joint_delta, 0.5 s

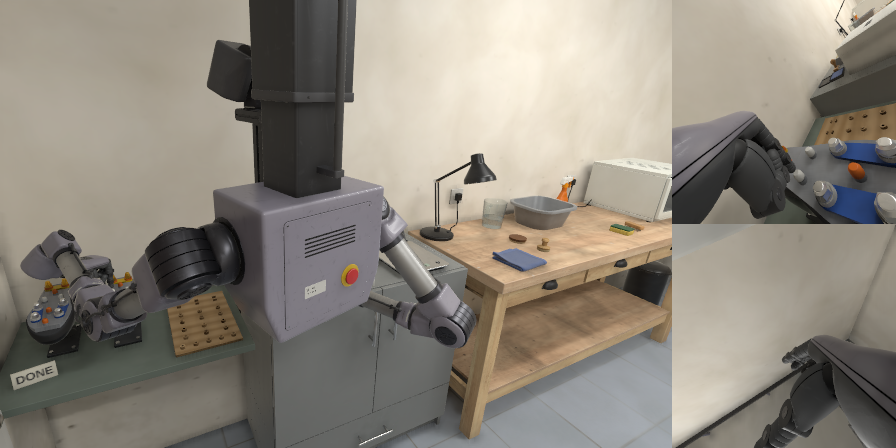R joints -47 18 140 42 64 -153, 237 -423 385, 2 -73 68, 82 40 41, 96, tips 15 -12 123, 26 105 124, 5 106 125, -16 106 122, -40 102 103. L joints 47 13 64 61 -83 -60, 684 229 202, 17 -30 -94, -46 82 -35, 0, tips 21 -44 80, 20 -46 124, 5 -43 74, -11 -40 66, -27 -37 60. Torso joints 476. Base. Camera -567 438 813, 69 -64 -34, -67 -74 3

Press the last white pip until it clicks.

R497501501500502500500t500500500 L488500490503513482500t500500500i500499501m500500500r500500500l500500500 B500500500
